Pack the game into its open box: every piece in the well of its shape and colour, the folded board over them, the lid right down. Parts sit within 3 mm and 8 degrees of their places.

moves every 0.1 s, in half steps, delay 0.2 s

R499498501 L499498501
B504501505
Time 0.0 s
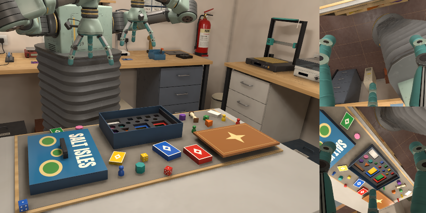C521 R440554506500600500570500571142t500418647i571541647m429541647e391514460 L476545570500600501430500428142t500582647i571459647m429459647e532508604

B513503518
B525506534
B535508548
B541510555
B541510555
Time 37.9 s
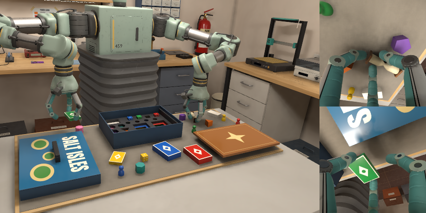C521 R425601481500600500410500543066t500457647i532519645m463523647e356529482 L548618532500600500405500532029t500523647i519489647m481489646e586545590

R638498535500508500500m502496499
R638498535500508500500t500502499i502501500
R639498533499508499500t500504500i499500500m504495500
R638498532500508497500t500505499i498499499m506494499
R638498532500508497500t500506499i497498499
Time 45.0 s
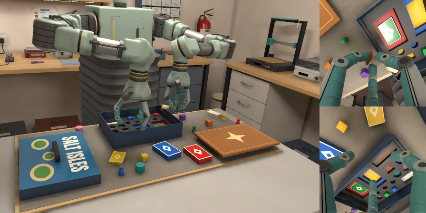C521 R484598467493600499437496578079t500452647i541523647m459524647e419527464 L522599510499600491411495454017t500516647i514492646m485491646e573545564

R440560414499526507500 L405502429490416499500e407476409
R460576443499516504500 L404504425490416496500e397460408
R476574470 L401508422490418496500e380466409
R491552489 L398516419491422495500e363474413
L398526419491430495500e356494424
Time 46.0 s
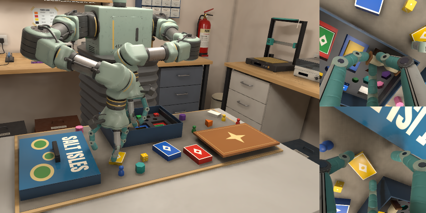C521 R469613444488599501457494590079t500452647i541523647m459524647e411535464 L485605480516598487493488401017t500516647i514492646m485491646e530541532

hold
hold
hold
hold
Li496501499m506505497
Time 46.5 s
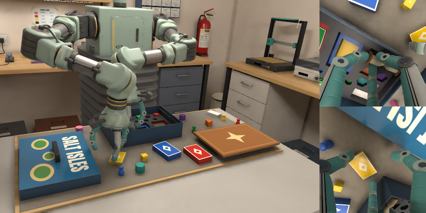C521 R470613445488599501457494590079t500452647i541523647m459524647e411535464 L483608478516598487494487401017t500516647i514492646m485491646e528542531

R503496505
hold
hold
Lt500497498i498501499m505504497
hold
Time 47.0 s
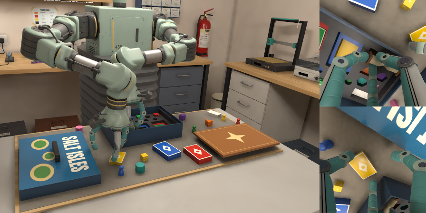C521 R470613445488599501457494590079t500452647i541523647m459524647e411535464 L483608478516598487494487401017t500516647i514491646m485491646e528542531

hold
R500508503t500499500i502501500m498501500 L503502503497506500500t500496499
R500518503500502500500 L504508501496510502500
R499524504 L506510503
R502524504 L503510503499506501500
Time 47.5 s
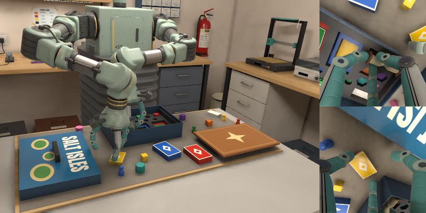C521 R470613445488599501457494590079t500452647i541523647m459524647e412535464 L483608478516598486494487401018t500516646i515491646m485492646e528542531

R500516503 L499508504
L496508504
L496508504
hold
L500502503
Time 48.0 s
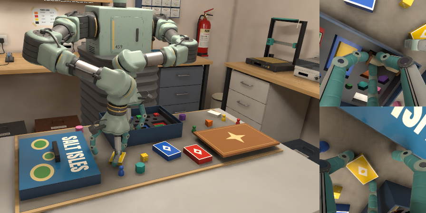C521 R470618445488599501458494590082t500452647i542524647m458525647e412538464 L484610478514598485489486402018t500516647i515491646m485492646e529544532

L500500503i498503499m505503498
hold
hold
hold
Rt500505500i496498500m504497500 Lt500498499i499501499m503501499
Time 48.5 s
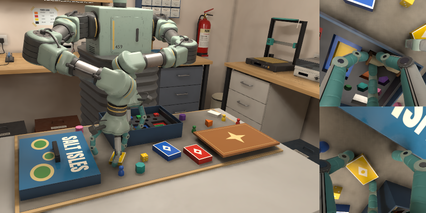C521 R470618445488599501458494590082t500452647i542524647m457525647e412538464 L484611478514598484490486402018t500516647i515491646m485492646e529545532

Lt500501500i499500500m500501500
Rt500505500i496498500m504497500 Lt500502500i501499500m499499500
Rt500501500i499500500m501500500 Lt500503500i503499500m497499500
Rt500504499i496498499m505497499
Rt500505499i495497499m506496499 Li502499500
Rt500506499i494496499m507495499 Lt500502500i500499500m501500500
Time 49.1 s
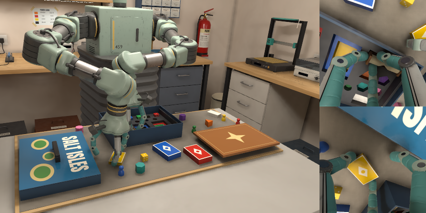C521 R470618445488599501458494590074t500456647i539522647m460523647e412538464 L483612478514598484489486402021t500518647i516490647m484491646e529545532

Rt500506499 Lt500501500i499500500m501500500
R502480504i497498500 L502490504i500501500
R502450504m505494499 L500478503i500501500m500499500
R503416511499494501500i499500500 L508462509
R509392526499486501500t500504499i501501500m503494499 L520444523500502500500
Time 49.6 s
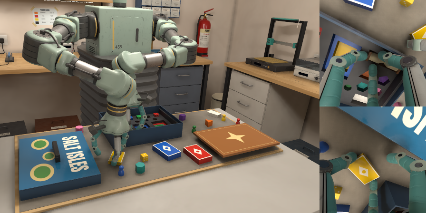C521 R470618445488599501458494590067t500457647i533519646m463524646e412538464 L483611478514598485489486402024t500520647i517489647m483490646e529545532

R518392551500476500500 L540440549501508501500m499500500
R533412583500466500500t500503500i502501501m502495500 L562444574504514504500
R544442609501460501500t500504500m503494500 L582456595507522507500
R551468626501454501500t500505499i499499500m505494499 L592468607510526507500
R554488634501452501500 L597480611510530507500e623494581
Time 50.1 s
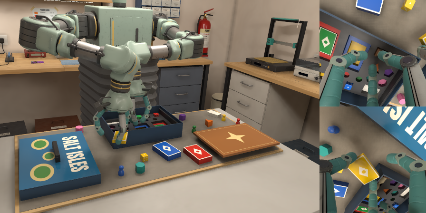C521 R472600451488599499448494585068t500457646i533519646m462523646e411527463 L488602484513598484486486402025t500520647i518490647m482490646e537538535

R554496637500452500500t500505499 L595488612510534507500
R551512632500456500500m505494499 L594494614513534506500
R546534622500462500500m504494499 L594500614513536506500
R536554597500472500500i501501500 L595504612514534505500
R522568565t500504499 L595510612513534504500
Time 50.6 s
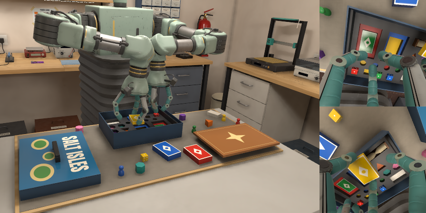C521 R483597477488599495423494564067t500457646i533519646m462523647e423524464 L507598505506599489466492406025t500520647i518490647m482490646e562536551

R512560535m503495499 L594522608513530504500
Rm504494499 L588538606511528502500
R500516506501500499500t500505500i499499500m505494499 L573552589509522502500
L552560565507516501500
L530552538
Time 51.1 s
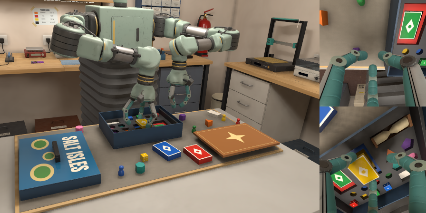C521 R488608490488599493416494554068t500457646i533519646m462523646e433532466 L527602527501600497446498416025t500520647i518490647m482490646e580535573

Rm505493499 L514534518
Rm504494499
Rt500504499i502501500m503495499
Rt500503499i502502500
Ri503502501m503496500 L497498503
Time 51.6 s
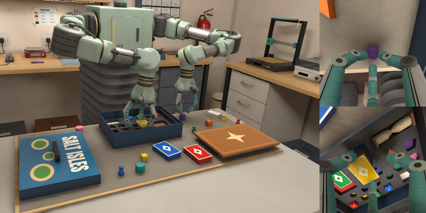C521 R488609490489599494416494554067t500457647i532518646m462523646e432533466 L534611536500600500440500420025t500520647i518490647m482490646e584539583

Rt500504499i500501500m505495499
Rt500505499i498499499m506494499
Ri497498499
R497498500 L496498502
hold
hold
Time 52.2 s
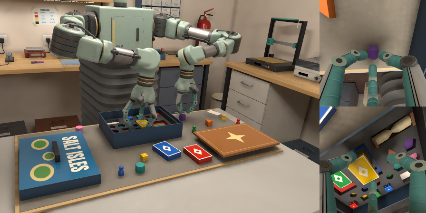C521 R488609490489599494416494554067t500457646i532519645m462523646e432533466 L534611536500600500440500420025t500520647i518490647m482490646e584540583

hold
R499498501501502496500 L497506500500502500500t500504499i503498500m497498500
R499500501501502493500 L497516500500504500500
R499504501 L499524501t500503500i503498500
R497506500 L499526501
R499506501 L499518501
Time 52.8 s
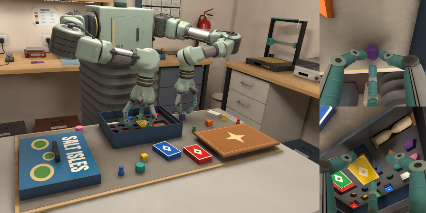C521 R488609490490599494416495555067t500457646i532518645m462523646e431533466 L533612536500600500440500420029t500523646i519489646m480489646e584540583

R499504501 L499510501
R499504501
R499504501
hold
hold
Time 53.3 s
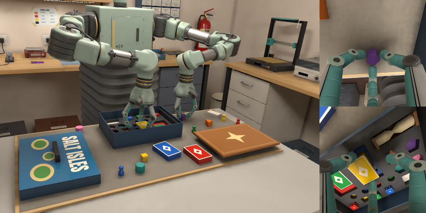C521 R488610490492600494416496555067t500457646i532518645m462523646e430535465 L533616536500600500439500421032t500524647i521488647m479488646e584543583

hold
hold
Rt500503500m503497500 Lt500495500i496502500m504502500
Rt500499500m500500501
Rt500498500i501501500m499501500 Lt500495500i496502500m504502500
Rt500497500i503502500m498501500 Lt500496500i496503500m504502500
